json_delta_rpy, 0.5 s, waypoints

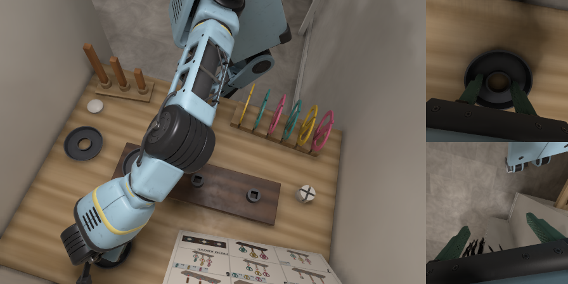R 255 -338 399, 0 0 -100, 0 100 0, 110. L 425 679 16, 1 0 -100, 85 -53 0, 54. Base. Camera 206 744 834, -14 -36 -92, -98 19 7

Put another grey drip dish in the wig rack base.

{"left": {"position": {"x": -2.1, "y": -1.4, "z": 16.9}, "rotation": {"roll": 0.0, "pitch": 0.0, "yaw": 0.2}, "grip": 0.31}, "base": {"forward": 0.1, "left": -0.1, "turn_left": 0.0}}
